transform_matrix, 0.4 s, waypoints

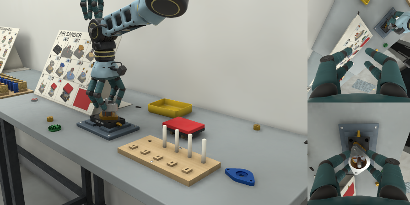R 336 1 961, -1 -1 -100, -100 0 1, 32, tips 19 -24 130, 19 24 130, -19 25 131, -19 -24 131. L 442 203 1215, 0 0 -100, -76 -65 0, 28, tips 18 22 131, 19 -22 131, -19 -22 131, -19 22 131. Base. Camera -238 -785 1258, 67 68 -29, 71 -70 -1
right matrix: 0.004 -1.000 -0.012 0.336 -1.000 -0.004 -0.013 0.001 0.013 0.012 -1.000 0.961; gripper: 0.032; thumb: 0.019 -0.024 0.130; index: 0.019 0.024 0.130; middle: -0.019 0.025 0.131; ring: -0.019 -0.024 0.131
left matrix: 0.646 -0.764 0.003 0.442 -0.764 -0.646 -0.001 0.203 0.002 -0.002 -1.000 1.215; gripper: 0.028; thumb: 0.018 0.022 0.131; index: 0.019 -0.022 0.131; middle: -0.019 -0.022 0.131; ring: -0.019 0.022 0.131
base: 0.000 0.000 0.000

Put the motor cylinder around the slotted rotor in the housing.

right matrix: 0.003 -1.000 -0.011 0.335 -1.000 -0.003 -0.013 0.001 0.013 0.011 -1.000 0.950; gripper: 0.018; thumb: 0.018 -0.006 0.124; index: 0.019 -0.005 0.118; middle: -0.019 -0.006 0.117; ring: -0.019 0.006 0.118
left matrix: 0.646 -0.763 0.007 0.442 -0.763 -0.646 0.000 0.203 0.005 -0.005 -1.000 1.215; thumb: 0.019 0.022 0.130; middle: -0.019 -0.023 0.131; ring: -0.019 0.023 0.131
